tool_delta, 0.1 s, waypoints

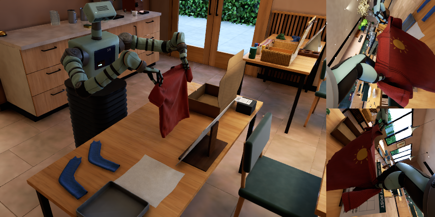R -14 580 1248, 34 91 -23, 89 -24 39, 0, tips 11 37 105, 18 43 106, 2 44 105. L 154 578 1496, 35 91 -23, 3 24 97, 0, tips 9 -38 103, 18 -39 105, 2 -43 108. Base. Camera 968, 1 50 87, 100 -2 0

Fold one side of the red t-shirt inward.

R476516497497495500501t507536478i497476486m502488493 L476483498503496500500t509467480i496523486m503517489 B500500500
